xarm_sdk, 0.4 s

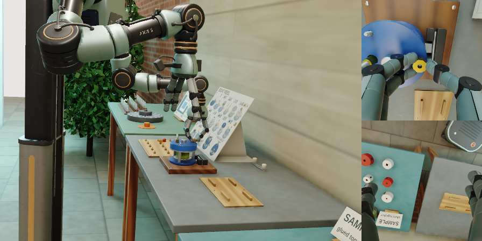R 384 -371 349, 3 0 -100, -50 87 -1, 126, tips 0 -75 146, 12 74 147, -12 74 147. L 431 315 128, -1 2 -100, 96 27 -1, 11, tips 0 14 145, 12 -14 146, -12 -14 146. Base. Camera 407 -1477 519, -2 98 -18, 100 4 7
right.set_servo_cartesian([383.7, -370.7, 348.8, -179.4, 1.3, -149.9])
right.set_gripper_position(850)
right.move_thumb(0.0, -74.9, 145.6)
right.move_index(11.5, 73.7, 146.7)
right.move_middle(-11.5, 73.7, 146.7)
left.set_servo_cartesian([431.2, 315.4, 127.6, -179.6, -1.3, 105.4])
left.set_gripper_position(76)
left.move_thumb(0.0, 14.1, 144.8)
left.move_index(11.5, -14.1, 146.1)
left.move_middle(-11.5, -14.4, 146.3)
base.move(0.0, 0.0, 0.0)

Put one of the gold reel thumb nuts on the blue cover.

right.set_servo_cartesian([383.7, -370.6, 348.8, -179.4, 1.4, -149.9])
right.move_index(11.5, 73.6, 146.8)
right.move_middle(-11.5, 73.6, 146.8)
left.set_servo_cartesian([429.9, 316.4, 127.9, -179.8, 0.0, 121.5])
left.set_gripper_position(98)
left.move_thumb(0.0, 16.5, 144.9)
left.move_index(11.5, -16.3, 146.1)
left.move_middle(-11.5, -16.5, 146.1)
